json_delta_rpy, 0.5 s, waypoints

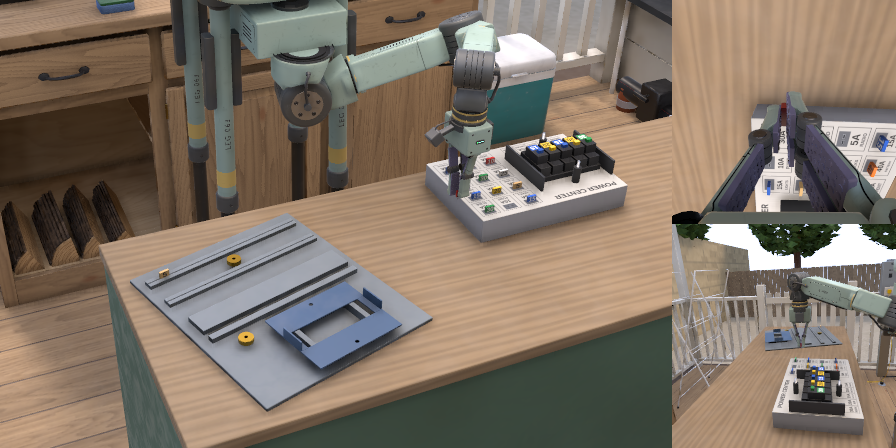R 638 156 974, 0 0 -100, -100 -4 0, 4. Base. Camera 2031 -745 2005, -75 34 -56, 41 91 2

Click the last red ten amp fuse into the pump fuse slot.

{"arm": {"position": {"x": 17.4, "y": 98.8, "z": -14.7}, "rotation": {"roll": 0.2, "pitch": 0.0, "yaw": -2.3}, "grip": 0.00}, "base": {"forward": -0.1, "left": 0.1, "turn_left": 0.0}}
